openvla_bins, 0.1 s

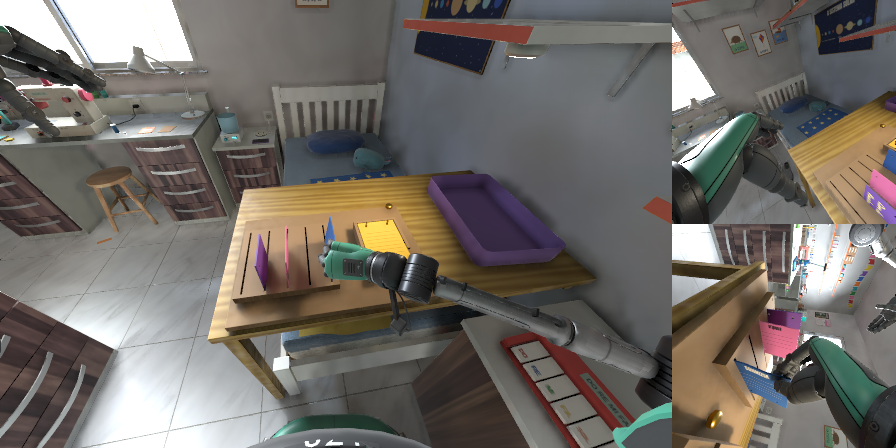R -3 79 539, -18 -15 97, -98 4 -18, 0, tips 15 38 124, 24 51 126, 7 52 125, -10 41 65, -21 39 59. L -401 -185 341, 41 46 79, -4 87 -49, 96, tips 15 12 123, 21 -106 124, 4 -106 125, -13 -107 122, -28 -104 102. Base. Head -2 41. Camera 555, 0 -73 -69

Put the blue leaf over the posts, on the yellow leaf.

128 128 128 128 128 128 0 129 132 124 127 125 126 128 126 126 128 128 127 128 128 128 128 128 128 128 128 128 255 128 128 128 128 128 128 128 128 128 128 128 128 128 128 128 128 128 128 128 128
